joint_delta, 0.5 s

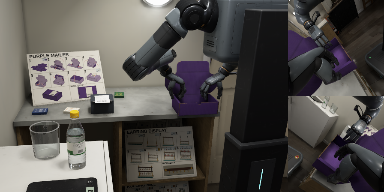R joints 10 43 -40 113 65 -61 -46, 419 -96 928, 0 2 -100, 7 100 2, 63, tips 17 6 124, 27 84 125, 6 85 125, -16 84 121. L joints 15 42 -39 109 70 -68 -55, 437 105 939, 1 1 -100, 8 100 1, 24, tips 16 -26 123, 25 -67 124, 6 -67 124, -14 -67 120. Torso joints 846. Base. Camera -966 691 1457, 91 -26 -33, -27 -96 2

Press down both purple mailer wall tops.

R476544550535568494469479t501515499i499483498m500489499r501488500 L484516540497569500452501t500500500i500500500m500500501r500499500 B500500500
